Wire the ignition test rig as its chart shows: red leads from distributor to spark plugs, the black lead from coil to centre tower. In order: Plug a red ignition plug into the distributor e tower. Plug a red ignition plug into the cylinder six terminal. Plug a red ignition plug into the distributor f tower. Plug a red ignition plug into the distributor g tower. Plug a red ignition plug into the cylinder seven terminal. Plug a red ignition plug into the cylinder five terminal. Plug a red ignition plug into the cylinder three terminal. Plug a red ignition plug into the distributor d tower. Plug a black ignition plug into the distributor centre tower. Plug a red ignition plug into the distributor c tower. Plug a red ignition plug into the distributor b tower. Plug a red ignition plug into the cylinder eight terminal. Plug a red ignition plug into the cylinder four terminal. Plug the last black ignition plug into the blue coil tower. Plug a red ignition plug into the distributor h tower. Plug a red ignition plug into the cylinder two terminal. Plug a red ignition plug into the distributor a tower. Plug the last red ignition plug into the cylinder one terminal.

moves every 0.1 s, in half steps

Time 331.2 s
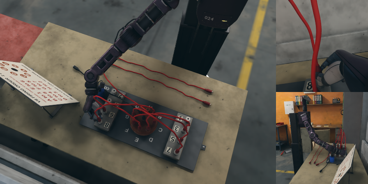C565 R448774342551562441430490429002t520530603i513551605m505538553r491536547l482535542e488726424

R501494494t499500500i500500501
R501492494t499498500i500502500
R501494497t499497500i500504500
R499492503i500504500
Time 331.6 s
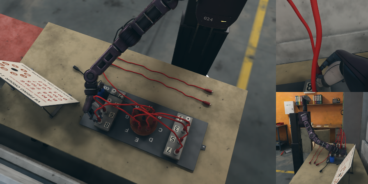C565 R448773342551563442430491429008t518525604i513554605m505538553r491536547l482535542e487726426

R496486508t500499500i500502500
R492478517
R488474525
R489472531502502503500t499498500m500499503r500499502l500499502
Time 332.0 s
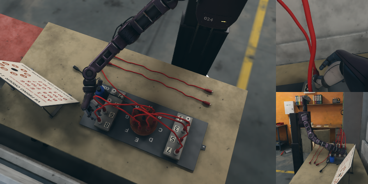C565 R446770344551563442430491429010t518524604i513556605m505538553r491536547l482535542e486726430

R494470535504504507500t497498500i500501500m500499506
R501468545509504511500t496498500m500498506r500498505l501498505
R507464553513504516500t496499500m500500505r500500504l500499503e476472593
R514466560518506519500i499501500m500500504r500500503l500500502e468454603
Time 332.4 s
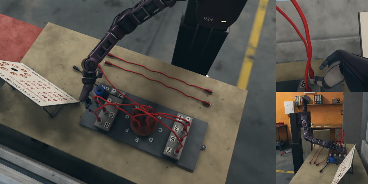C565 R445764353544570444429490431012t515522604i513557605m505536559r491535552l482533547e482723445

R522472565522508522500m500500502r500500502l500500501e469442600
R526480564524508525500m500500502l501500501e480448585
R526488560527508525500r500500502l501500501e500472568
R520496559531508528500t499499500l500500501
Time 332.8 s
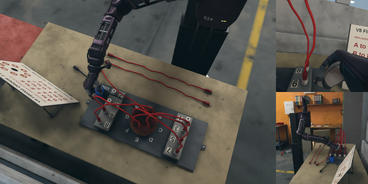C565 R447760365530583453427488433012t513522604i512558605m505536562r491535554l482533548e478714463

R513502559531510528500r500500501l500500501
R508508559533510528500r500499501l500500501
R507514558536510529500
R506516556538510528500l500500501
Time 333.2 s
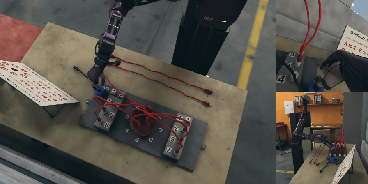C565 R449761379507596475425488435013t513521604i512558605m505536562r491534555l482533549e482716471

R503518555538510528500
R502520554539510527500l501500501
R502522554541510525500
R500524550540508524500
